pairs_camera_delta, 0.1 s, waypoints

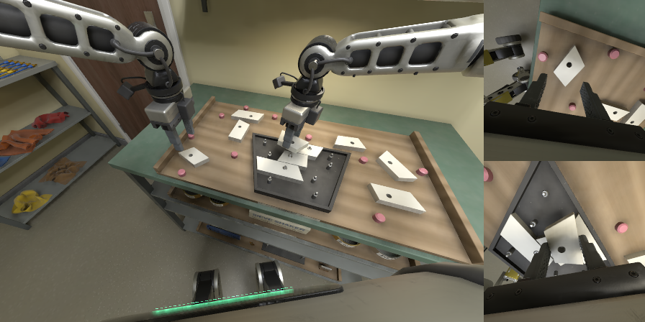R 145 -66 470, 0 63 78, 64 -60 49, 48. L -155 -62 436, 0 63 78, 24 -75 61, 56. Base. Head -7 51. Camera 1214, 0 -63 -78

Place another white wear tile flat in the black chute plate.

R: position x=-28 y=+4 z=-3 rotation rx=-0.1 ry=-4.6 rz=-5.7 grip=-10 | L: position x=+1 y=+0 z=-1 rotation rx=+0.1 ry=+0.1 rz=+0.5 | base forward=+0 left=+0 turn_left=+0.0 | head pan=+0.8 tilt=-1.0
